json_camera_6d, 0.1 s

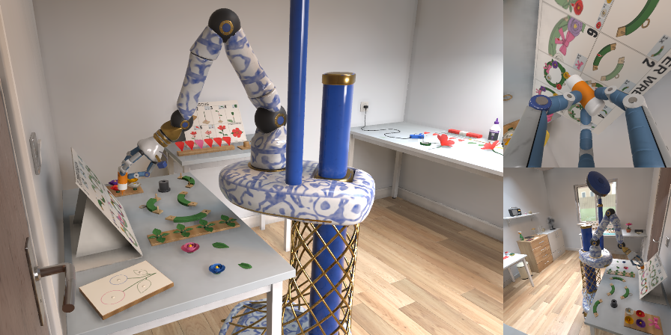R -413 15 1228, -74 67 4, -63 -66 -41, 26, tips 0 -18 145, 21 9 146, -20 9 146. Base. Camera 595, 0 -95 -30
{"arm": {"position": [-0.413, 0.015, 1.228], "rotation": [0.251, 0.326, -0.911, -0.627, -0.663, -0.410], "gripper": 0.026, "thumb": [0.000, -0.018, 0.145], "index": [0.021, 0.009, 0.146], "middle": [-0.020, 0.009, 0.146]}, "base": [0.000, 0.000, 0.000]}

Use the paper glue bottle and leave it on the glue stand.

{"arm": {"position": [-0.426, -0.005, 1.275], "rotation": [0.123, 0.324, -0.938, -0.634, -0.701, -0.325], "gripper": 0.011, "thumb": [0.000, -0.017, 0.145], "index": [0.013, 0.007, 0.143], "middle": [-0.014, 0.008, 0.143]}, "base": [0.000, 0.000, 0.000]}
